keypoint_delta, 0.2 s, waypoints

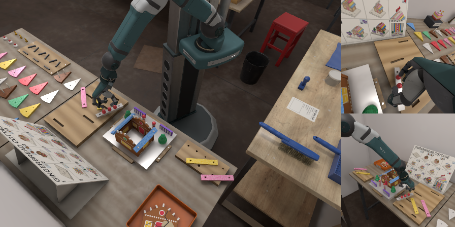R -231 858 678, 35 91 -23, -93 37 4, 21, tips 17 22 106, 17 71 108, 7 44 74. Base. Camera 941, 5 79 61, 100 -7 0

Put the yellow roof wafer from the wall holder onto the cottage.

R488504521479515517485504509t500500500i500501500m500499499 B500500500
